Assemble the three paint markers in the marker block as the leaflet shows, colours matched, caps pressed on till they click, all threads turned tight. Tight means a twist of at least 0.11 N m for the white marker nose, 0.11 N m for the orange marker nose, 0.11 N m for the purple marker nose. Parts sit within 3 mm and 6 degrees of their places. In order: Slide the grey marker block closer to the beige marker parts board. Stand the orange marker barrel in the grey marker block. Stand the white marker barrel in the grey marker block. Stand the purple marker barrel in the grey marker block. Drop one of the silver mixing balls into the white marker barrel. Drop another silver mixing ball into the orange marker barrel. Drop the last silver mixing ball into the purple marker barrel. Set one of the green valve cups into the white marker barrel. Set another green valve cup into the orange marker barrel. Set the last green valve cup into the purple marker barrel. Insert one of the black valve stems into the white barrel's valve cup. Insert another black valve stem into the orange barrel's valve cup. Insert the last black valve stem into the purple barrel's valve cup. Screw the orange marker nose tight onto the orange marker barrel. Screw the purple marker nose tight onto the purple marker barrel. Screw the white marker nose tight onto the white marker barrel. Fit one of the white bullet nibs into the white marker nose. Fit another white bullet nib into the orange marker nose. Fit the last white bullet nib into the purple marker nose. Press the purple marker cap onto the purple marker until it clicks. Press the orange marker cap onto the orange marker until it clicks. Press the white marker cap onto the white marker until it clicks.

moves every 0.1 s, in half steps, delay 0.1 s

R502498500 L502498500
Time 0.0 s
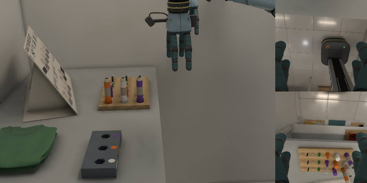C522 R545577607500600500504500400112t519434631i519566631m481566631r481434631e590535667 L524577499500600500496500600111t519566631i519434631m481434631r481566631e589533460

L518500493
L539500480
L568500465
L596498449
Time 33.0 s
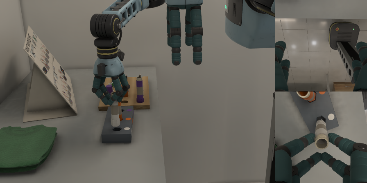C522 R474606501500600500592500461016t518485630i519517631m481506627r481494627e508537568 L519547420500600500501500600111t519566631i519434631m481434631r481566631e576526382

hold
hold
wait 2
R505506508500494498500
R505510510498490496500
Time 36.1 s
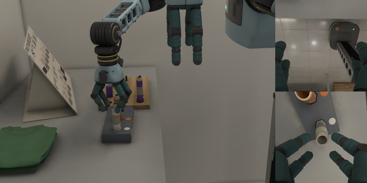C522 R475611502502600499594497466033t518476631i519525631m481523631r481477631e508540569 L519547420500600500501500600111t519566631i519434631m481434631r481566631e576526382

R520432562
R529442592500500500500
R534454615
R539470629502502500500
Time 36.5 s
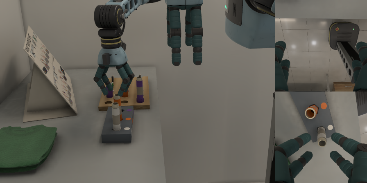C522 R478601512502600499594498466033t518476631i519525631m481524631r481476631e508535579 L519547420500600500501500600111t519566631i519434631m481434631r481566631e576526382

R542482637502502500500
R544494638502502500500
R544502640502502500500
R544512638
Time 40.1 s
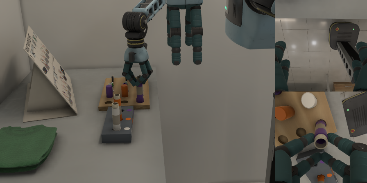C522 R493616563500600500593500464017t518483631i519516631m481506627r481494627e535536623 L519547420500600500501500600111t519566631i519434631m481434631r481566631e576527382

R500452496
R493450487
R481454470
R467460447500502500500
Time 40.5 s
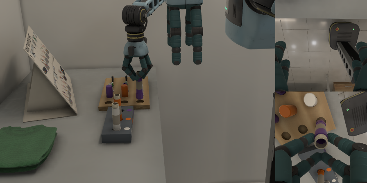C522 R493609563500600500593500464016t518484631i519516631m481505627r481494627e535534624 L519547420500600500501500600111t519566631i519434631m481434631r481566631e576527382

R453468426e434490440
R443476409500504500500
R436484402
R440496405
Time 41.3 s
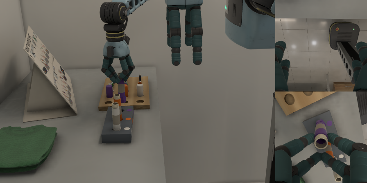C522 R477604539501600501592500461016t518484631i519516631m481505627r481494627e516534603 L519547420500600500501500600111t519566631i519434631m481434631r481566631e576527382

hold
R500506498
hold
hold
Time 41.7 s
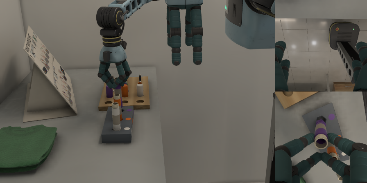C522 R475607536500600500592500461016t518484631i519516631m481505627r481494627e515535599 L519547420500600500501500600111t519566631i519434631m481434631r481566631e576527382

hold
R505506506498496498500
R507512509498490496500
R507514509498488496500
R505514508
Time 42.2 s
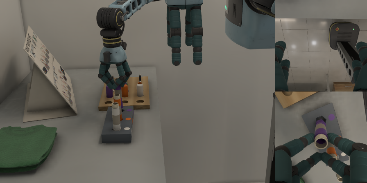C522 R475608536501600500593499463016t518484631i519516631m481505627r481494627e515536600 L519547420500600500501500600111t519566631i519434631m481434631r481566631e576527382

R505516506
R502522504
R502526502
R502526502
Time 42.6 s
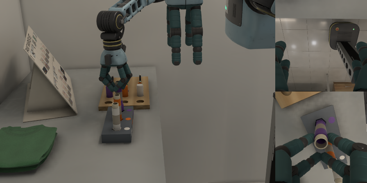C522 R476610537502600499594498466016t518484631i519516631m481505627r481494627e515537600 L519547420500600500501500600111t519566631i519434631m481434631r481566631e576527382

R502522502
R502516502
hold
hold
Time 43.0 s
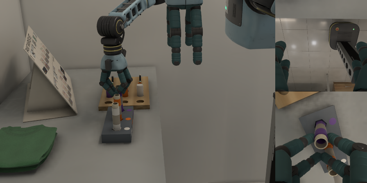C522 R476614537502600499594498466016t518484631i519516631m481505627r481494627e515539599 L519547420500600500501500600111t519566631i519434631m481434631r481566631e576527382

hold
hold
Rt500508497i500488495m500494497r500506497
Rt501500500i500500501m500500501r500500501
Rt500498500i500502500m500502500r500498500
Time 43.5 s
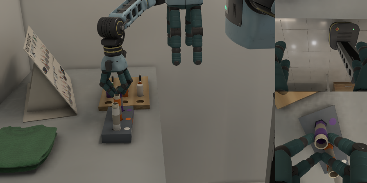C522 R476615537502600499594498466017t518484631i519517631m481506627r481494627e515539599 L519547420500600500501500600111t519566631i519434631m481434631r481566631e576527382

Rt500496500i500504500m500504500r500496500
Rt500492500i500506499m500511501r500489501
Ri500506499m500513502r500487502
Rt500497501i500504500m500512503r500488503
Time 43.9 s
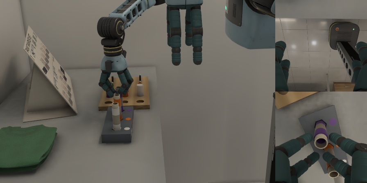C522 R476615537502600499594498466029t519477631i519522631m481513628r481487628e515539599 L519547420500600500501500600111t519566631i519434631m481434631r481566631e576527382

Rm500508502r500492502
R502488502t500501500m500505501
R502470502m500503501r500497501
R502452502m500502501
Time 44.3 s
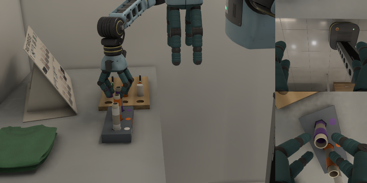C522 R476614537502600499594498466033t519476631i519525631m481522630r481477631e515539599 L519547420500600500501500600111t519566631i519434631m481434631r481566631e576527382

R502444502
R502452502
R502470502
hold
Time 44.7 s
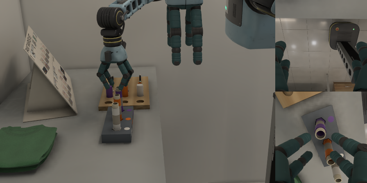C522 R476606537502600499594498466033t519476631i519525631m481524631r481476631e515536600 L519547420500600500501500600111t519566631i519434631m481434631r481566631e576527382

hold
R502498502
hold
R502498504t500505500i500495500m500495500r500505500
R505490512500496500500
R508482523500492500500t500505500i500494500m500495500r500505500
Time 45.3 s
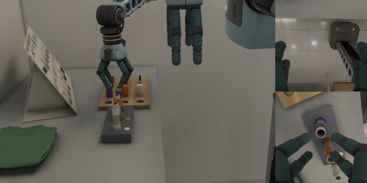C522 R476605537502600499594498466031t519477631i519524631m481523631r481477631e515535601 L519547420500600500501500600111t519566631i519434631m481434631r481566631e576527382

R517480547500482500500t500505500i500494500m500495500r500505500
R523484570498474500500t500502500i500497500m500498500r500502500
R530494598498462500500t500508497i500487495m500487495r500513495e549484573
R536502615500452502500t500501500i500498500m500498500r500502500
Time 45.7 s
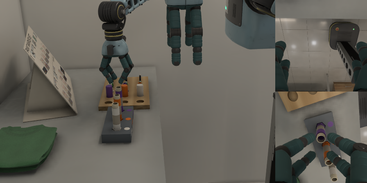C522 R477603542502600499596498474018t519483631i519517631m481517631r481483631e518534606 L519547420500600500501500600111t519566631i519434631m481434631r481566631e576527382

R540512625500442502500t500509497i500486495m500486495r500514495
R543516628500436500500t500497501i500503501m500503501r500497501
R543522630500430500500t500498502i500504502m500504502r500496502
R543524632500428500500t500496502
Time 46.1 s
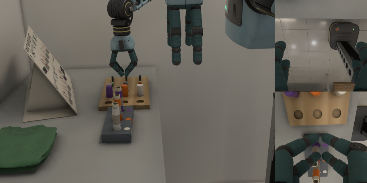C522 R483604561501600499600499502003t519489629i519508628m481508628r481492628e530532620 L519547420500600500501500600111t519566631i519434631m481434631r481566631e576527382

R543528632502426502500
R543530632502426502500
R541534633502426502500
R541536631502428500500
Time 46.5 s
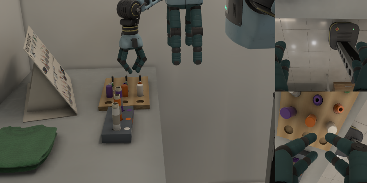C522 R489608582500600499591500541013t519485631i519514631m481515631r481486631e545532630 L519547420500600500501500600111t519566631i519434631m481434631r481566631e576527382

R539540631502434500500
R537544625502440502500
R531546611502450502500
R527546594500460502500
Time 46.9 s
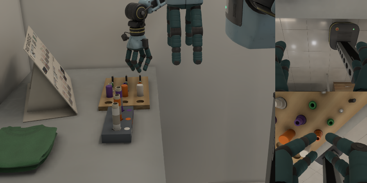C522 R495615602500600500570500571013t519485631i519515631m481515631r481485631e558532635 L519547420500600500501500600111t519566631i519434631m481434631r481566631e576526382

R519540566500472500500
R512534543502482500500
R508522521
hold
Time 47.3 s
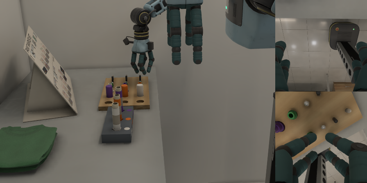C522 R498621615500600499556500583013t519485631i519515631m481515631r481485631e563532636 L519547420500600500501500600111t519566631i519434631m481434631r481566631e575526382

hold
hold
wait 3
R500500498
hold
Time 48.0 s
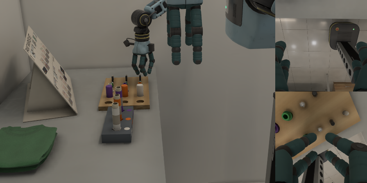C522 R499623616500600500555499584013t519485631i519515631m481515631r481485631e563532636 L519547420500600500501500600111t519566631i519434631m481434631r481566631e575526382

hold
hold
R502518498498500500500
R502538498
R504550498
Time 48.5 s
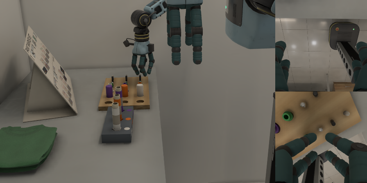C522 R499623615500600500555500584013t519485631i519515631m481515631r481485631e563532636 L519547420500600500501500600111t519566631i519434631m481434631r481566631e575526382

R502550498
R502538500
R502526500
R504512504
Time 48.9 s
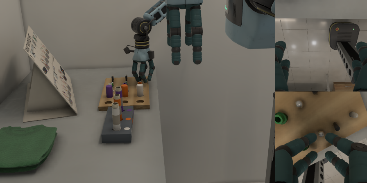C522 R499631615501600500555500584013t519485631i519515631m481515631r481485631e559534635 L519547420500600500501500600111t519566631i519434631m481434631r481566631e575526382

R507504505
R509498507
R509494507
R507494507
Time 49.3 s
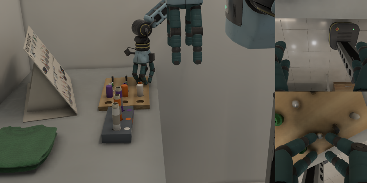C522 R499633616500600500555500584013t519485631i519515631m481515631r481485631e559535635 L519547420500600500501500600111t519566631i519434631m481434631r481566631e576526382

R507492507
R507494507
hold
R505496506
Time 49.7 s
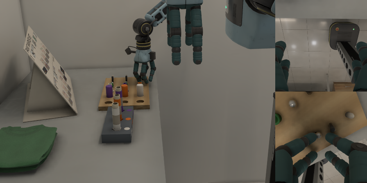C522 R500632617500600500555500584014t519485631i519515631m481515631r481485631e561534636 L519547420500600500501500600111t519566631i519434631m481434631r481566631e576526382

hold
R502498502
hold
hold
